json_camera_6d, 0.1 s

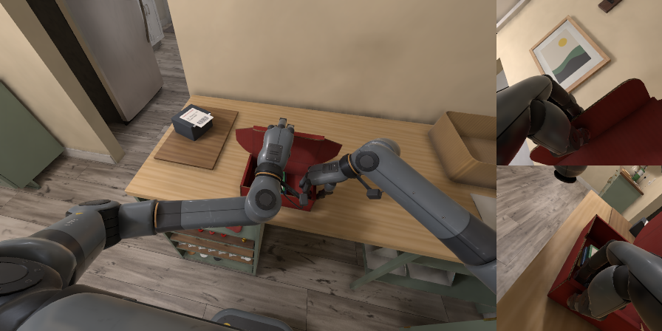R 200 90 644, 0 65 76, -97 -19 16, 8, tips 17 35 124, 25 59 125, 6 60 124, -14 43 56. L 101 -89 575, 22 -42 88, -11 89 45, 1, tips 17 -36 122, 24 -54 124, 6 -54 124, -14 -43 56. Base. Head 12 50. Camera 1408, 0 -64 -77
{"right": {"position": [0.200, 0.090, 0.644], "rotation": [-0.251, 0.739, -0.625, -0.968, -0.194, 0.160], "gripper": 0.008, "thumb": [0.017, 0.035, 0.124], "index": [0.025, 0.059, 0.125], "middle": [0.006, 0.060, 0.124], "ring": [-0.014, 0.043, 0.056]}, "left": {"position": [0.101, -0.089, 0.575], "rotation": [0.970, 0.194, -0.147, -0.109, 0.885, 0.452], "gripper": 0.001, "thumb": [0.017, -0.036, 0.122], "index": [0.024, -0.054, 0.124], "middle": [0.006, -0.054, 0.124], "ring": [-0.014, -0.043, 0.056]}, "base": [0.000, 0.000, 0.000], "head": [0.207, 0.873]}

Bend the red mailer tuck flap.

{"right": {"position": [0.200, 0.090, 0.644], "rotation": [-0.251, 0.739, -0.625, -0.968, -0.194, 0.160], "gripper": 0.010, "thumb": [0.017, 0.034, 0.124], "index": [0.024, 0.060, 0.125], "middle": [0.006, 0.061, 0.124], "ring": [-0.013, 0.043, 0.057]}, "left": {"position": [0.101, -0.091, 0.571], "rotation": [0.970, 0.195, -0.147, -0.120, 0.905, 0.408], "gripper": 0.004, "thumb": [0.017, -0.036, 0.122], "index": [0.024, -0.054, 0.124], "middle": [0.006, -0.055, 0.124], "ring": [-0.013, -0.043, 0.056]}, "base": [0.000, 0.000, 0.000], "head": [0.206, 0.873]}
